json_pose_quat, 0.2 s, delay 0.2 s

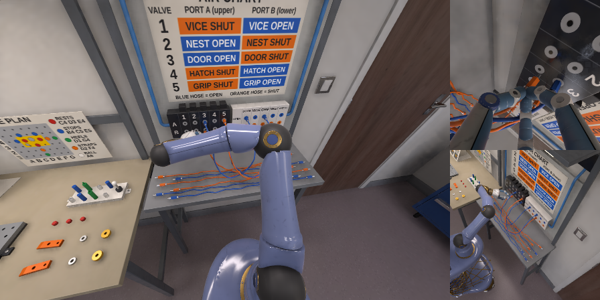R 588 135 210, 77 -52 -36, 31 -18 93, 1, tips 0 -7 147, 7 5 147, -8 6 148. Base. Head -10 41. Camera 23 136 618, 74 -13 -66, -18 -98 0
{"arm": {"position": [0.588, 0.135, 0.210], "rotation": [0.504, 0.723, 0.396, 0.259], "gripper": 0.001, "thumb": [0.000, -0.007, 0.147], "index": [0.007, 0.005, 0.147], "middle": [-0.008, 0.006, 0.148]}, "base": [0.000, 0.000, 0.000], "head": [-0.176, 0.717]}

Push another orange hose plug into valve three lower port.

{"arm": {"position": [0.591, 0.133, 0.209], "rotation": [0.504, 0.723, 0.396, 0.258], "gripper": 0.000, "thumb": [0.000, 0.003, 0.141], "index": [0.007, 0.004, 0.147], "middle": [0.006, -0.003, 0.138]}}
